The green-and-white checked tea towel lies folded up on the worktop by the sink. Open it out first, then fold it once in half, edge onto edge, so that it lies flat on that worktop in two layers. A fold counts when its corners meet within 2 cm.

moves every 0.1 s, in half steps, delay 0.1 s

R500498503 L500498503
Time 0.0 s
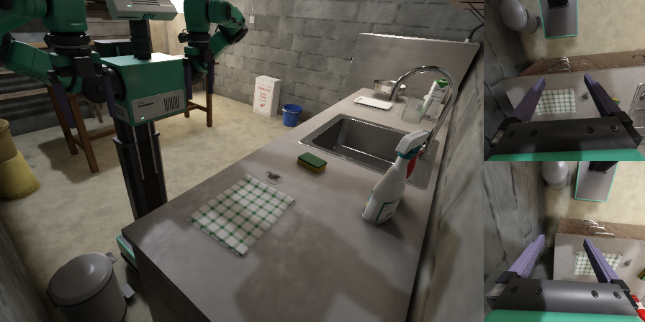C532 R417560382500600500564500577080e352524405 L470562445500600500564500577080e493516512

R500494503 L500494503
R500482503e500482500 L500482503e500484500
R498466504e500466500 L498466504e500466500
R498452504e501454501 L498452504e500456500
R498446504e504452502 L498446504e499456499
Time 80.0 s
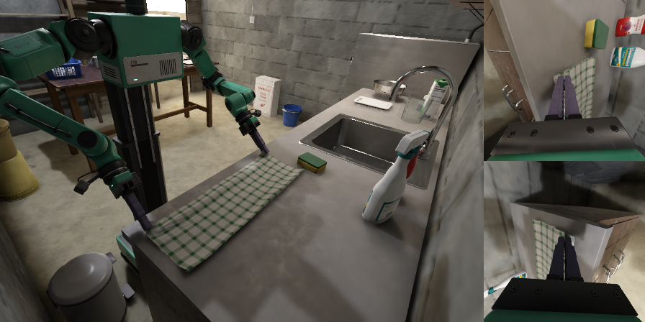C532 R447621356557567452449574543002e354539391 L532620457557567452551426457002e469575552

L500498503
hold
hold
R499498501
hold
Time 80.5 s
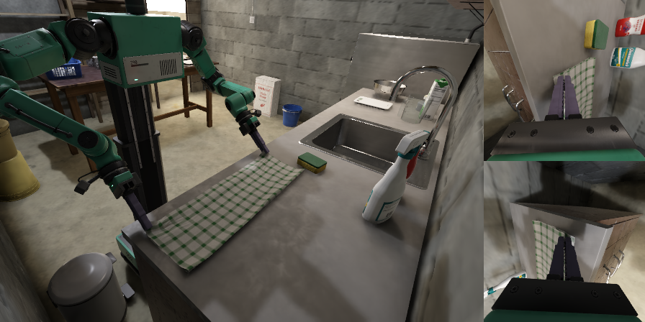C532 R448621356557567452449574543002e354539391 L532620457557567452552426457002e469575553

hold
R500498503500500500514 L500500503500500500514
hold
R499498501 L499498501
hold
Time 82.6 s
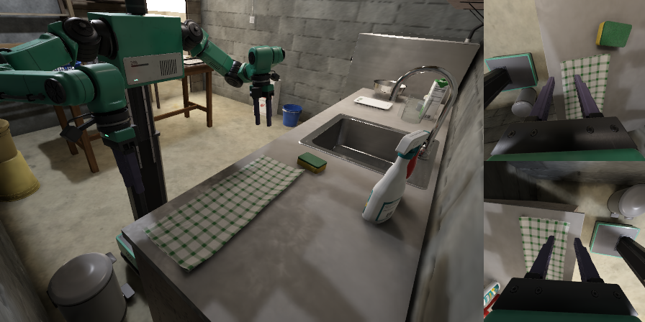C532 R443593360513599489425517564040e365539387 L527592461512599489576484437040e498562532

hold
hold
hold
R501502499
R501502499 L503502497
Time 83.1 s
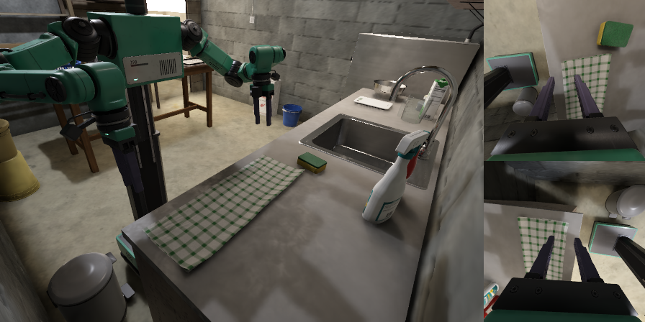C532 R442592361513599489425517564040e365539387 L526592461513599489576483437040e498562532

hold
hold
hold
hold
hold
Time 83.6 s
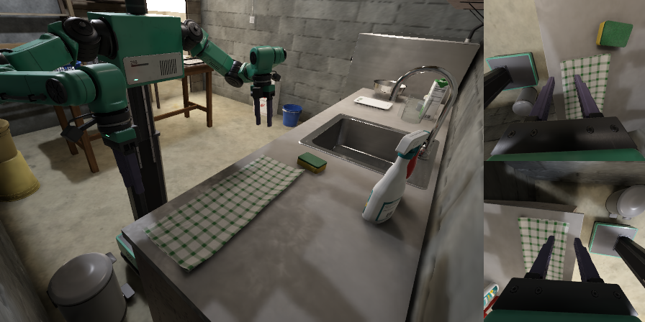C532 R442592361513599488425517564040e365539387 L526592461513599489576483437040e498562531

hold
hold
hold
hold
hold
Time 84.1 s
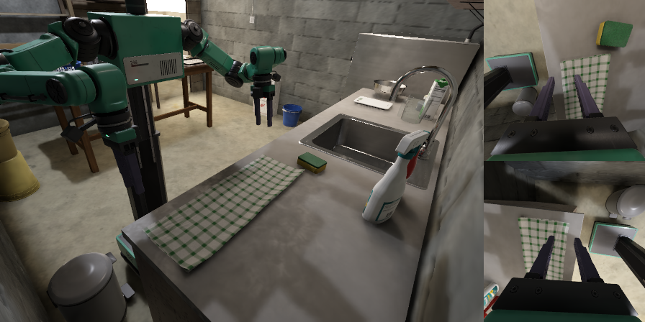C532 R442592361513599488425517564040e365539387 L527592461513599489576483437040e498562531

hold
hold
hold
hold
hold
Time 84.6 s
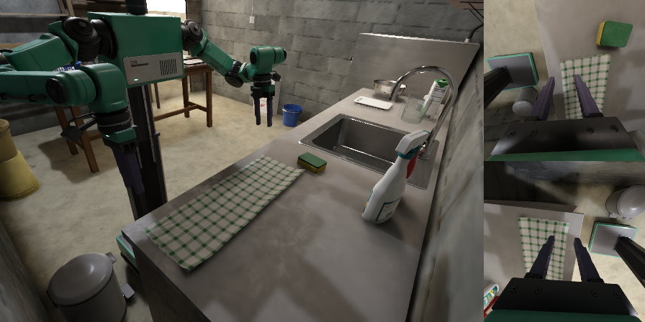C532 R442592361513599488425517564040e365539387 L527592461513599489576483437040e498562531

done
